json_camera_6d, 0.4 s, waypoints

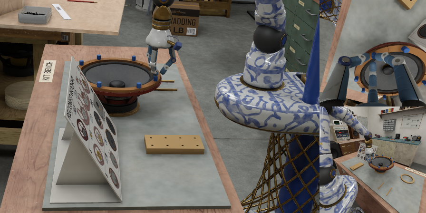R -8 -120 1679, -8 89 44, -99 0 -17, 16, tips 0 -17 146, 13 7 146, -13 8 146. Base. Camera 796, 7 -90 -43
{"arm": {"position": [-0.008, -0.120, 1.679], "rotation": [0.146, 0.449, -0.881, -0.986, -0.003, -0.165], "gripper": 0.016, "thumb": [0.000, -0.017, 0.146], "index": [0.013, 0.007, 0.146], "middle": [-0.013, 0.008, 0.146]}, "base": [0.000, 0.000, 0.000]}

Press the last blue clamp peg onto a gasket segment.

{"arm": {"position": [0.051, -0.176, 1.658], "rotation": [0.147, 0.445, -0.883, -0.987, 0.002, -0.163], "gripper": 0.066, "thumb": [0.000, -0.045, 0.147], "index": [0.037, 0.021, 0.147], "middle": [-0.038, 0.022, 0.147]}, "base": [0.000, 0.000, 0.000]}
